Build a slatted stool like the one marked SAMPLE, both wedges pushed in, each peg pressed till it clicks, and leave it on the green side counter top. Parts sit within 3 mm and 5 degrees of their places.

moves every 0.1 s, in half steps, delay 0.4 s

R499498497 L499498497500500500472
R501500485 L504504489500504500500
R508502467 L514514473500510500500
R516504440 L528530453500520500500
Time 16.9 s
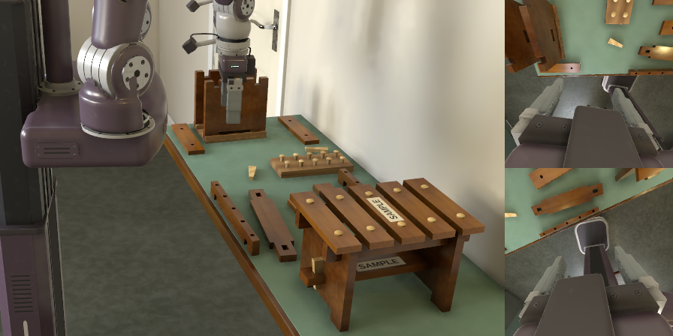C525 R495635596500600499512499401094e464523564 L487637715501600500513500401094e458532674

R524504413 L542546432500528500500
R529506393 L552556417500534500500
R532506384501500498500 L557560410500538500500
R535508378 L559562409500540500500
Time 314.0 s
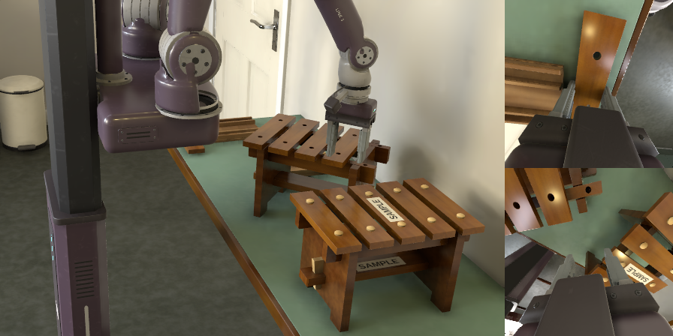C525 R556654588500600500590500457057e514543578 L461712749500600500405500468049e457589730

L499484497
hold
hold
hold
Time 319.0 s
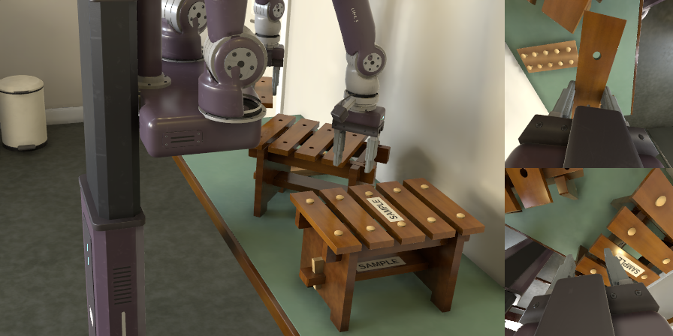C525 R559654577500600500590500457057e526536570 L518658701499600501400499504049e499536683

L578498405498512499500
L580500406499514497500
L578500405499514497500
L578498405498514499500
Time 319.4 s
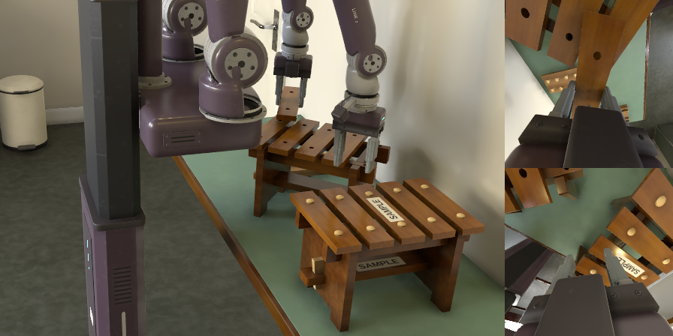C525 R559654577500600500590500457057e526536570 L535658681500600501401499514049e509537670

L579498403496514499500
L578500405496514499500
L577500407499514497500
L574500410499512497500
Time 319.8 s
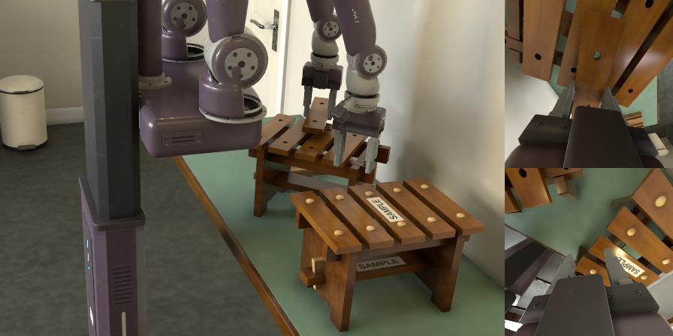C525 R559654577500600500590500457057e526536570 L552658661500600501403499524049e517541657

L563506421499512497500
L551512438498510499500
L530520464499508497500
L511526487
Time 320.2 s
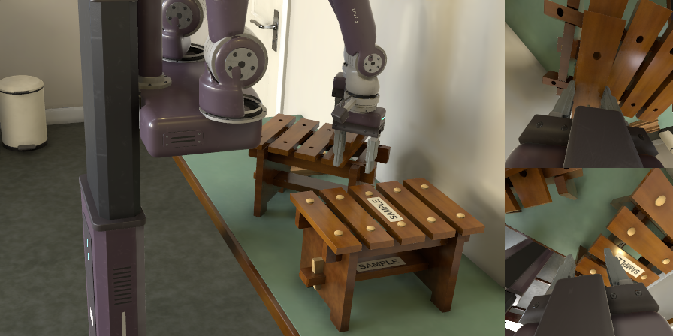C525 R559654577500600500590500457057e526536570 L569658640499600501406499534049e524548645

L501516496499502497500
hold
hold
L497500501
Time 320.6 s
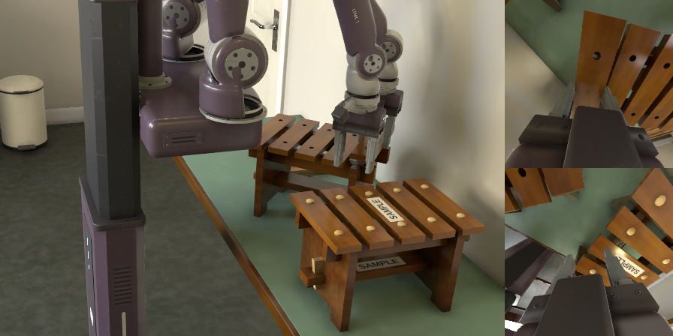C525 R559655577500600500590500457057e525536570 L580661627499600501409499541049e530556638

hold
L497498501
hold
hold
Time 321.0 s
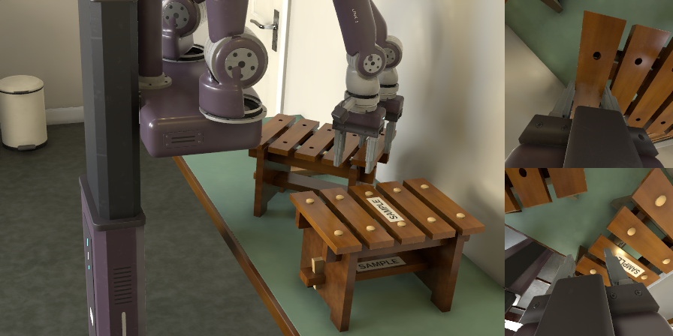C525 R559654577500600500590500457057e525536570 L580663626501600500409500542049e531558637

hold
L496504500
L494510500
L494512500
L496510500
L496508500
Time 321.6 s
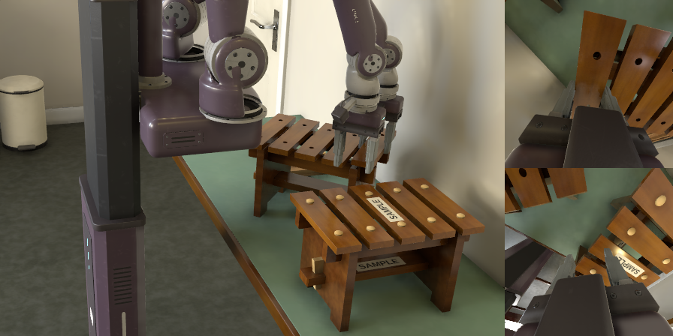C525 R559654577500600500590500457057e526536570 L580664626501600500409500542049e531558637

L496506500
L497504501
L497502501501500498510
L497502501503500499507
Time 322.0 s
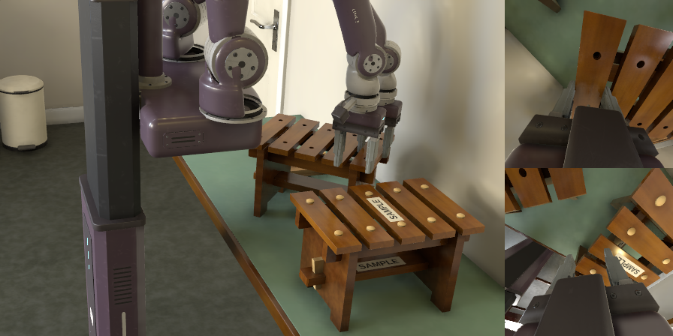C525 R559654577500600500590500457057e526536570 L579666626500600500409500542049e531560637

L497498501
L497482501
L497468501
L497462501
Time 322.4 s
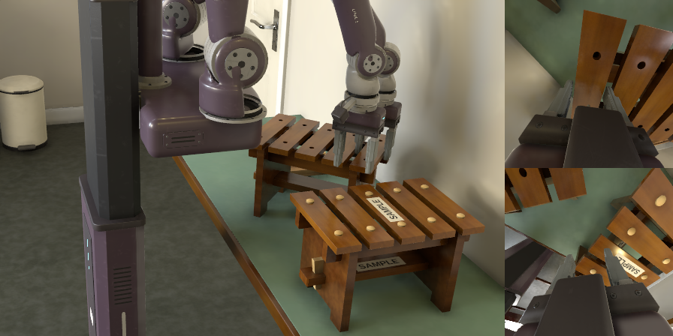C525 R559654577500600500590500457057e526536570 L579667626501600500409501541058e532560637

L497466501
L497478501
hold
hold
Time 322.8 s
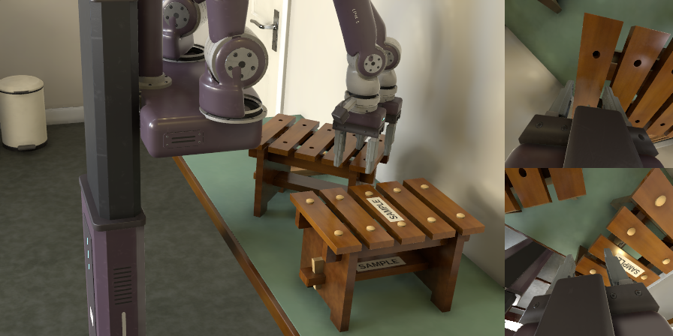C525 R559654577500600501590500457057e526536570 L579663626501600500409500541056e531558637

hold
hold
hold
L497498503
hold
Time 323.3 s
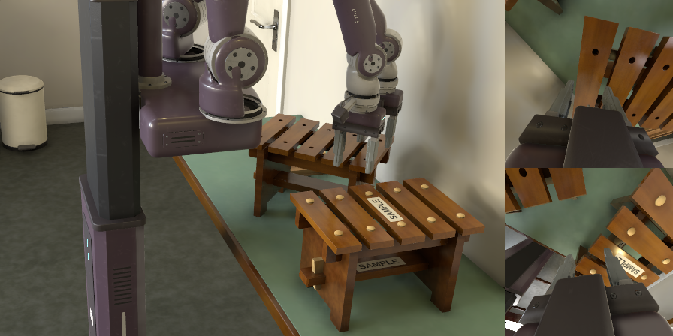C525 R559654577500600500590500457057e526536570 L579660626501600500409500542056e529555637

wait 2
L487498517500492500474
L477498534500480500500
R497498501 L463498554500466500500
L452498572500454500500
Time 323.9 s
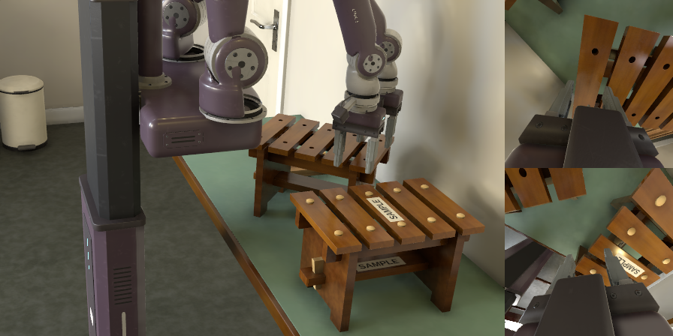C525 R559654577500600500590500457057e526536570 L579660626501600500409500542056e529555638

L443498583500444500500
L439498590500440500500
L437498594500438500500
L437498594502438501500
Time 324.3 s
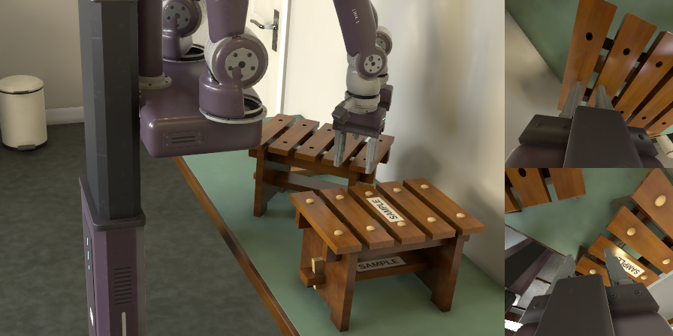C525 R559655577500600501590500457057e526536570 L574660635500600500403500524030e527552641

L437498594501438503500
L437498594501438503500
L440500593502438501500
L441502591502438501500
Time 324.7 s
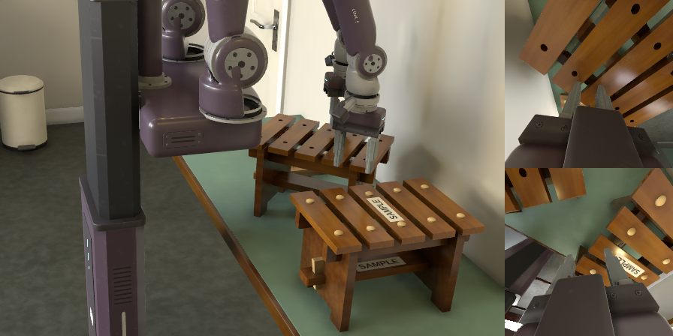C525 R559654577500600501590500457057e526536570 L562660654501600500402501479030e522546652

L443510583502438501500
L449518575502438501500
L457534563501438503500
L466548551502438501500
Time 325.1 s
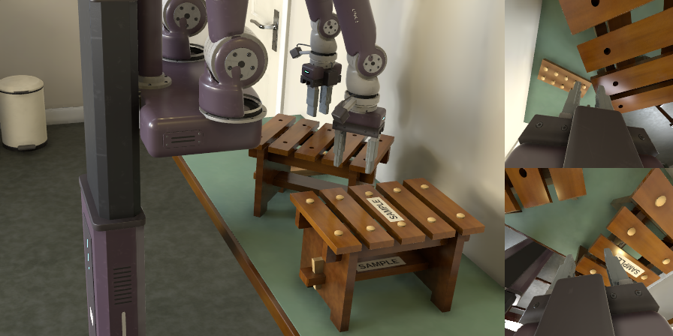C525 R559654577500600501590500457057e526536570 L549660675501600500422500438030e516542665

L475564540502438501500
L481576527502438501500
L488588515502438501500
L494594504502440501500
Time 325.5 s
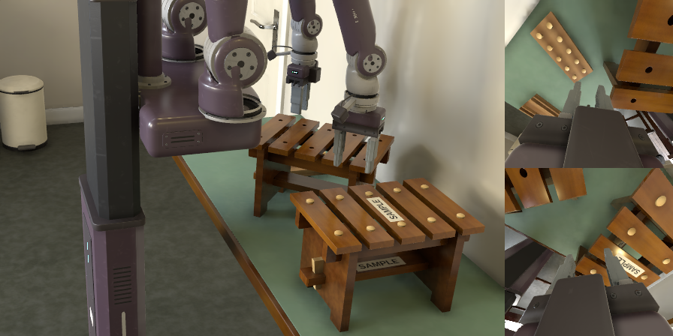C525 R559654577500600501590500457057e526536570 L539666690500600499457499409030e513544676

L498588499503448499500
L498574499503458499500
L498552499503470499500
L499534497501480498500
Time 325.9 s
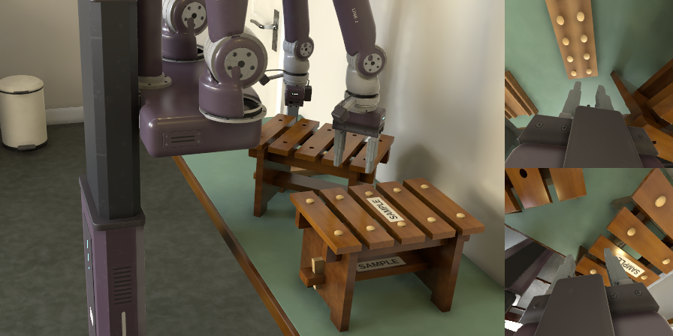C525 R559654577500600500590500457057e526536570 L536683695499600499502499400030e518557685

L501516498501490498500
hold
hold
hold
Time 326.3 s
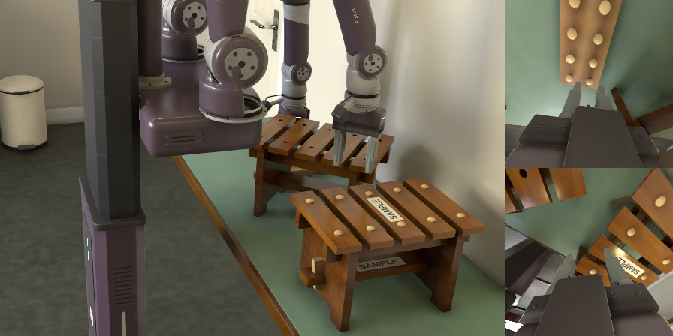C525 R559654577500600500590500457057e526536570 L536698695499600500530500405030e523572687

hold
hold
hold
L501500498
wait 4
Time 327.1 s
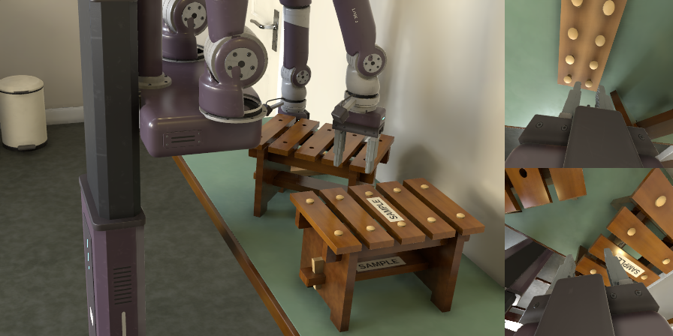C525 R559654577500600500590500457057e526536570 L536699695500600500533500405030e523574688

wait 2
L498498499
hold
L496502499
L496512499501500498500
L496522499
Re498500499 L496526499e512524509
L496524499501498498500e511522506
L498520499e505520504
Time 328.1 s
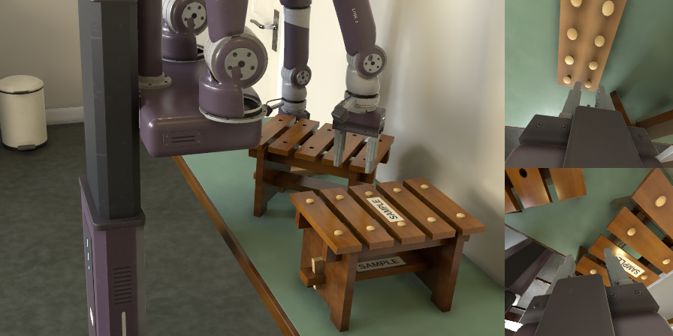C525 R559654577500600500590500457057e526536570 L536700695500600500533500405030e523574688

L498512499
hold
hold
L498498499500500500470
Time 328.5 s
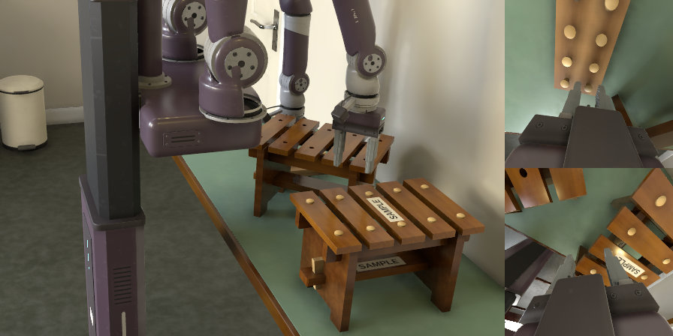C525 R559654577500600500590500457057e525536570 L536705695501600501533500406030e525579689

hold
hold
hold
hold
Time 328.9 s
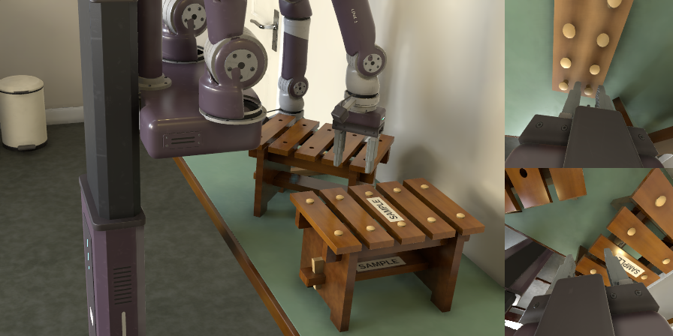C525 R559654577500600500590500457057e525536570 L536707695501600501533500406030e525581689

L498492499
L498482499
L498474499
L498472499
L499470497
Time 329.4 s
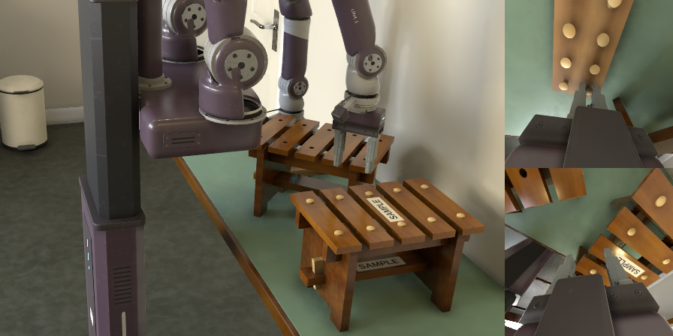C525 R559654577500600500590500457057e525536570 L535707695501600501533500406014e525581689

L500468500
L498478499
hold
hold
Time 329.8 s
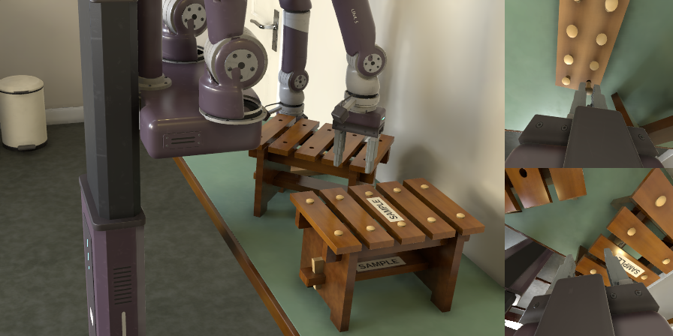C525 R559654577500600500590500457057e525536570 L535701695501600501533500406014e524576689

L498480499
L498454499499500502500
L498424499
L499402497
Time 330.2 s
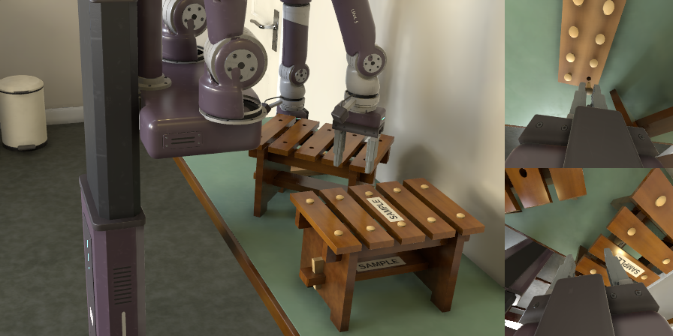C525 R559654577500600500590500457057e525536570 L535698695501600501533500406014e524572688

L497386497
L498378495
L501380479
L503388458
